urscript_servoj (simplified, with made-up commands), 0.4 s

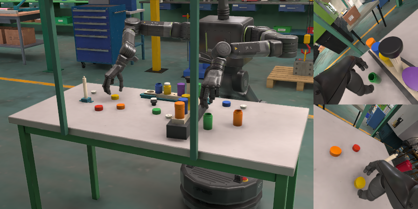R joints 110 64 -117 103 56 -57 71, 551 -366 46, 0 0 -100, 95 -31 0, 55, tips 15 12 124, 24 82 125, 6 82 126, -10 40 66, -22 39 60. L joints 99 43 -92 87 61 -68 58, 633 231 112, 0 0 -100, -99 -13 0, 54, tips 15 -12 125, 24 -81 125, 6 -82 125, -10 -40 66, -22 -39 59. Torso joints 220. Base. Camera 1934 921 632, -76 -56 -34, -58 81 -3
right: servoj([1.9223, 1.1117, -2.0486, 1.7963, 0.9793, -0.9880, 1.2462])
right: rq_move(108)
right: set_thumb([0.015, 0.012, 0.124])
right: set_index([0.024, 0.082, 0.125])
right: set_middle([0.006, 0.082, 0.126])
right: set_ring([-0.010, 0.040, 0.066])
right: set_little([-0.022, 0.039, 0.060])
left: servoj([1.7339, 0.7460, -1.6068, 1.5245, 1.0726, -1.1920, 1.0087])
left: rq_move(112)
left: set_thumb([0.015, -0.012, 0.125])
left: set_index([0.024, -0.081, 0.125])
left: set_middle([0.006, -0.082, 0.125])
left: set_ring([-0.010, -0.040, 0.066])
left: set_little([-0.022, -0.039, 0.059])
set_torso([0.220])
set_base([0.000, 0.000, 0.0000])

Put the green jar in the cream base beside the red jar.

right: servoj([1.9206, 1.1105, -2.0487, 1.7954, 0.9789, -0.9873, 1.2472])
right: set_thumb([0.015, 0.011, 0.124])
right: set_middle([0.006, 0.081, 0.126])
right: set_little([-0.021, 0.039, 0.060])
left: servoj([1.7082, 0.7419, -1.6368, 1.4846, 1.0604, -1.1233, 1.0009])
left: rq_move(113)
left: set_thumb([0.015, -0.013, 0.125])
left: set_index([0.024, -0.081, 0.126])
left: set_middle([0.007, -0.081, 0.125])
left: set_ring([-0.010, -0.040, 0.065])
left: set_little([-0.021, -0.039, 0.059])
set_base([0.000, 0.000, 0.0001])
